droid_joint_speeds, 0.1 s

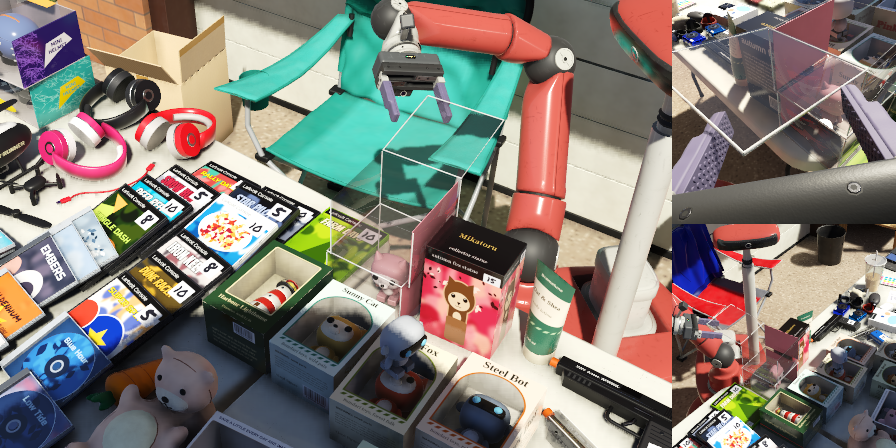R joints 117 42 125 98 37 90 -85, 303 3 978, -3 95 -30, 98 8 18, 83. Torso joints 189. Camera 648 1192 1756, -13 -76 -64, -99 17 0

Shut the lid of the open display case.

[-0.27, -0.10, -0.01, -0.38, 0.22, -0.01, 0.24, 0.24, 0.000]
